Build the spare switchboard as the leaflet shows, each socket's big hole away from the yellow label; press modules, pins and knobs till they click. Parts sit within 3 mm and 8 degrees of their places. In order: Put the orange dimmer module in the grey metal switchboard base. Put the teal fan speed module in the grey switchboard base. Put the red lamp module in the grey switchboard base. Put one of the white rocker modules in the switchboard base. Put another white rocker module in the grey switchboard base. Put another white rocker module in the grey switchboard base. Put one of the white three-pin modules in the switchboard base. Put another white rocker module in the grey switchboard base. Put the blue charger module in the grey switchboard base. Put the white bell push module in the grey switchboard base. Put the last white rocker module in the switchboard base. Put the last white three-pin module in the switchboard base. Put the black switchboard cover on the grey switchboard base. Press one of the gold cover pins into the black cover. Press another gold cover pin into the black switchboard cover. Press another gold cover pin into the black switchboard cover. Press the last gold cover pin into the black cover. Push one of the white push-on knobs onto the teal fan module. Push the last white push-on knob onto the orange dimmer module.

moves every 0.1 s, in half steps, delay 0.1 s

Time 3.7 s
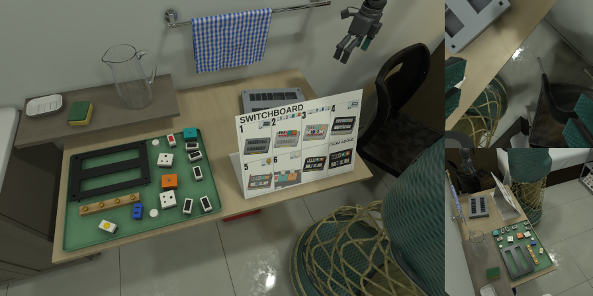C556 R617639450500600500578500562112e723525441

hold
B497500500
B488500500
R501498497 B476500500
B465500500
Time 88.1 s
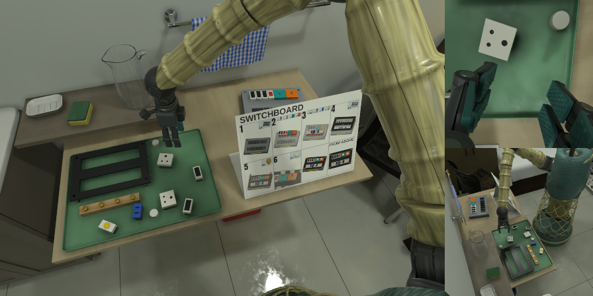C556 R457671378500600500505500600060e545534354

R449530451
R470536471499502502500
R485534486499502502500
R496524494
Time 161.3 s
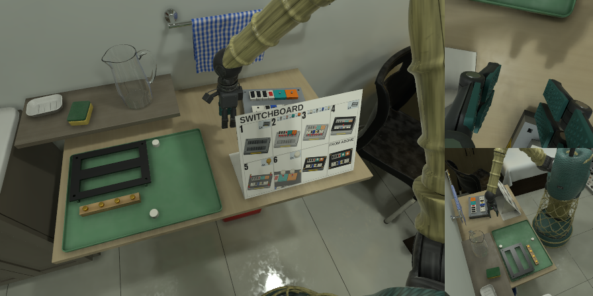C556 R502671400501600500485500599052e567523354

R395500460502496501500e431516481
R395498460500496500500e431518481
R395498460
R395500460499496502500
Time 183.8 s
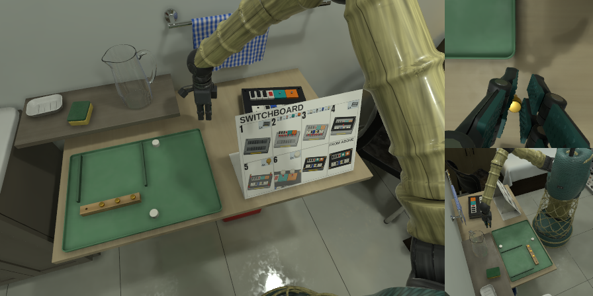C556 R485679415500600499502501600014e553538361

R573490580503506499500
R570490579500506500500
R569488576500506500500
R566488572
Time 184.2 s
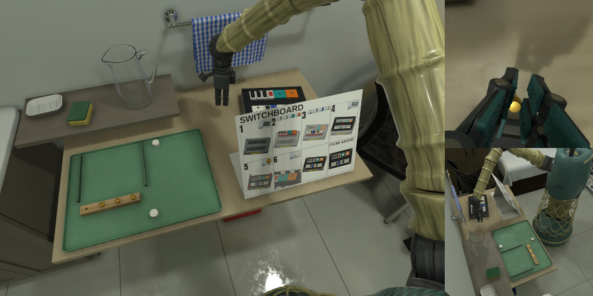C556 R501677433499600500506500600014e565540369

R558488566501504498500
R552488560501504498500
R543494551503504499500
R535500541
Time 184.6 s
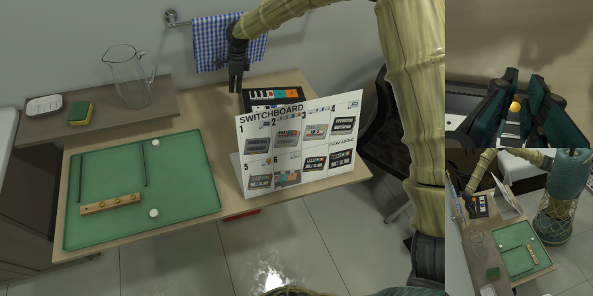C556 R515675448500600499510501600014e574543374

R525504531
R519508521500502500500
R512510513
R506510505
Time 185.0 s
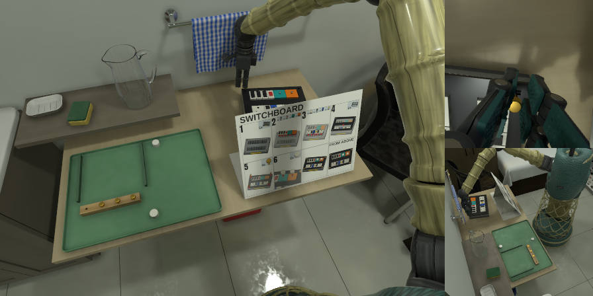C556 R521676456500600500511500599014e577547377

R501506503
R498504499
hold
hold
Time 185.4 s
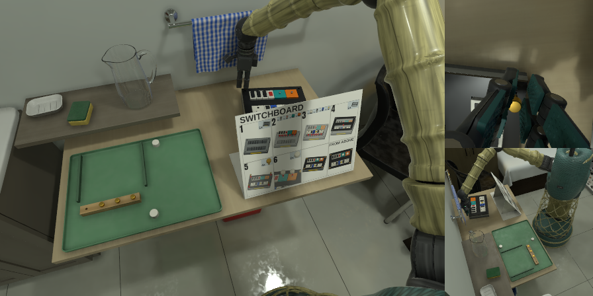C556 R522678457500600500512500599014e577548378

hold
hold
hold
R498496499
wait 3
R499500497
R497502496
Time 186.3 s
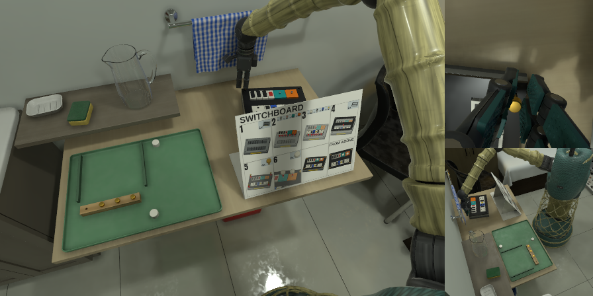C556 R522678457500600500512500599014e577548378

R496506495
R497508496
R499508497
R500508500
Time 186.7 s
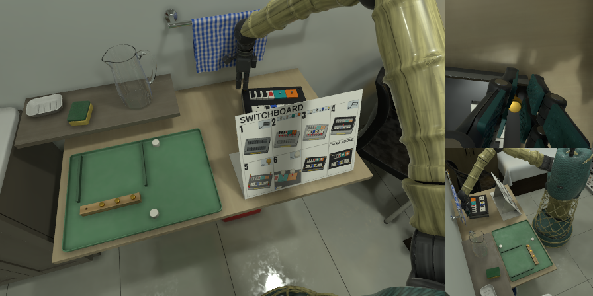C556 R521679456500600500512500599014e577549378

R500510500
R501510498
R501510498
R501512498
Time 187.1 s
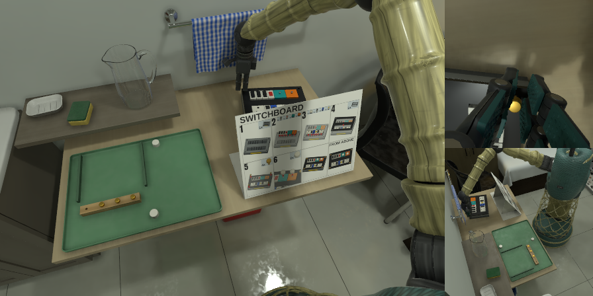C556 R521681457500600500511500599014e576550378

R501514498
R499512497
R501514498
R501518498
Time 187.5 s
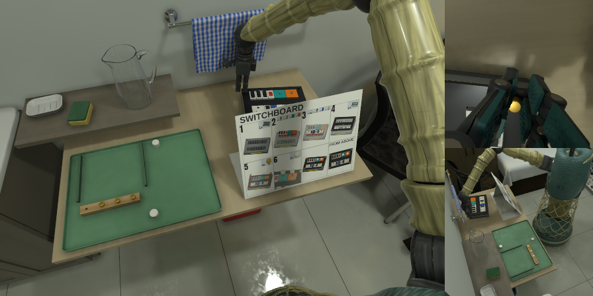C556 R521683457500600500511500599014e575551379

R501518498
R501516498
hold
hold
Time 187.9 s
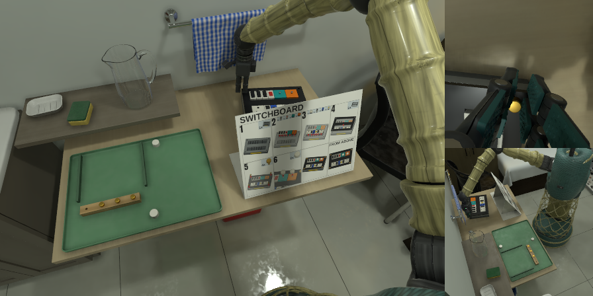C556 R521684457500600500511500599014e575552379

R501506498
R501500498500500500512
hold
R499498497
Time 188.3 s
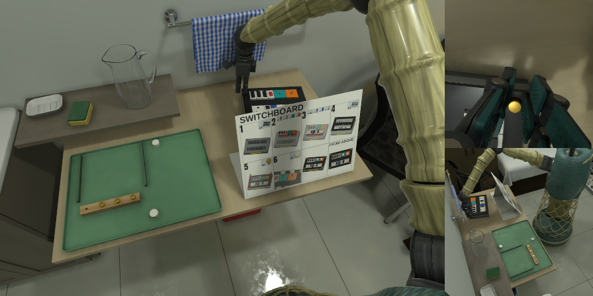C556 R521684457500600500511500599026e575552379

hold
hold
R500494500
R497488496
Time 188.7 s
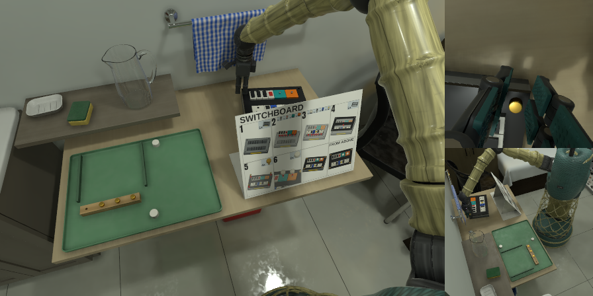C556 R521684456500600500511500599027e575551379

R493478483
R483470467500500500503
R469472446
R457482431e482466473
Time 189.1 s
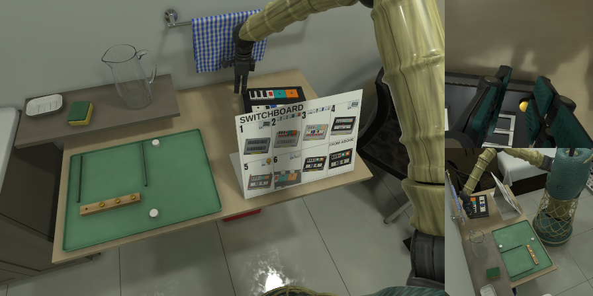C556 R519679452500600500511500599030e575547377

R447496419e472470472
R441508414e457476469
R435510413e448480466
R432508413e446482465
